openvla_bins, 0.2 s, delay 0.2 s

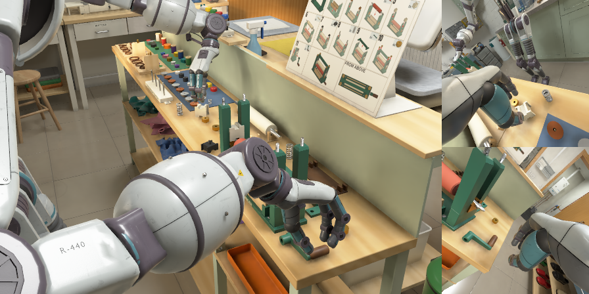R 189 183 876, 25 90 37, 88 -37 31, 25, tips 21 35 153, 30 80 155, 5 80 154. L -74 -193 1634, 3 91 42, 27 -41 87, 46, tips 21 -25 153, 30 -91 154, 6 -92 155. Base. Camera 672, -4 -88 -47

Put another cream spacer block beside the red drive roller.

128 128 128 128 128 128 54 128 128 128 128 128 128 128 128 128 128 128 128 128 128 128 100 128 128 128 128 128 128 128 128 128 128 128 128
